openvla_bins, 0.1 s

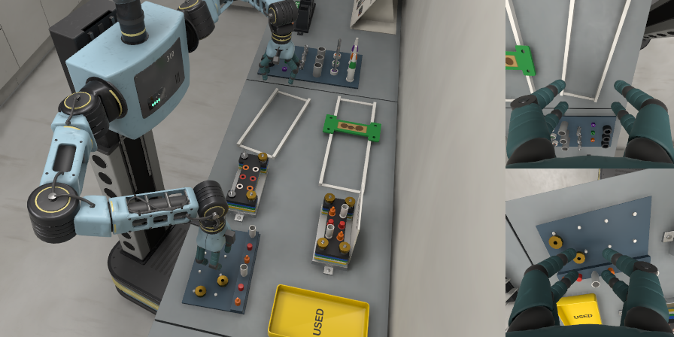R -90 214 1172, 0 65 76, 39 -70 60, 35, tips 19 -26 131, 19 25 131, -19 25 131, -19 -25 131. L 85 -301 1519, -1 66 75, -97 -17 14, 67, tips 19 41 131, 19 -41 131, -19 -41 131, -19 41 131. Base. Camera 1115, 1 -66 -75

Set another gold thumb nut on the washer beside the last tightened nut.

124 136 123 128 137 139 79 128 128 128 128 128 128 128 128 128 128 128 128 128 128 128 128 128 128 154 128 128 128 128 128 128 128 128 128 128 128 128 128 128 128
